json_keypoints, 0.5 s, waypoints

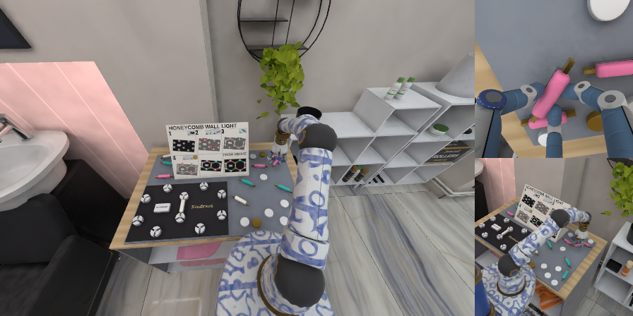R 621 -123 57, 1 0 -100, 70 71 1, 22, tips 0 -20 146, 15 9 145, -15 10 145. Base. Head -4 47. Camera 20 145 748, 68 -5 -73, -7 -100 0
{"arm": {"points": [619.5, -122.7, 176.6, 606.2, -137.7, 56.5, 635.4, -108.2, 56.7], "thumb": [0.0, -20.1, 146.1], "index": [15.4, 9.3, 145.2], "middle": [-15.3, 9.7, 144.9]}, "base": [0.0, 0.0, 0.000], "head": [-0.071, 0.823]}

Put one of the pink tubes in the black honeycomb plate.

{"arm": {"points": [552.6, -40.6, 199.6, 542.3, -50.1, 79.7, 562.2, -32.1, 79.5], "thumb": [0.0, -14.1, 144.1], "index": [14.4, 4.3, 144.1], "middle": [-14.3, 4.7, 143.9]}, "base": [-0.1, 0.0, 0.000], "head": [-0.073, 0.823]}
